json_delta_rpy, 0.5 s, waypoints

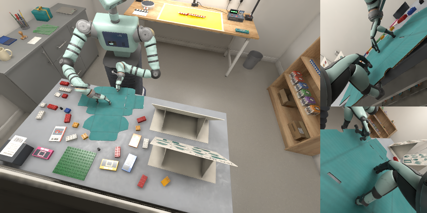R 522 -54 813, 1 3 -100, -1 100 3, 81, tips 18 -10 103, 18 89 104, 4 87 106. L 385 34 807, 41 1 -91, -91 -3 -41, 28, tips 13 -11 90, 13 -68 91, 5 -37 63. Base. Camera 1166 348 1741, -57 3 -82, -5 100 7

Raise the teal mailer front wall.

{"right": {"position": {"x": -1.3, "y": -2.1, "z": -10.9}, "rotation": {"roll": -1.0, "pitch": 0.6, "yaw": 0.2}, "grip": 0.85, "thumb": {"thumb_x": -2.4, "thumb_y": 5.0, "thumb_z": 0.5}, "index": {"index_x": 0.0, "index_y": -0.4, "index_z": 0.2}, "middle": {"middle_x": 0.6, "middle_y": -11.1, "middle_z": 2.0}}, "left": {"position": {"x": 34.8, "y": 1.0, "z": 40.0}, "rotation": {"roll": -0.5, "pitch": 11.1, "yaw": -0.2}, "thumb": {"thumb_x": -0.1, "thumb_y": -0.3, "thumb_z": -0.4}, "index": {"index_x": 0.0, "index_y": -0.1, "index_z": 0.0}, "middle": {"middle_x": 0.4, "middle_y": 0.0, "middle_z": -0.1}}, "base": {"forward": 0.0, "left": 0.1, "turn_left": 0.0}}
